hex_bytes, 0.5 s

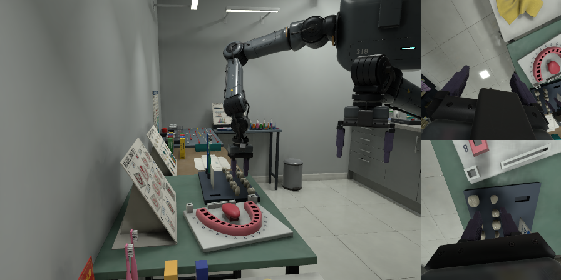R 120 351 1129, -1 100 2, -98 -1 -19, 41. L 385 168 695, 0 100 0, -86 0 51, 94. Base. Camera 467, 0 18 98, 100 1 0

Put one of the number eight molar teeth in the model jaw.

2EA59E91480C82B8DC8F3800800800800800800000800800800
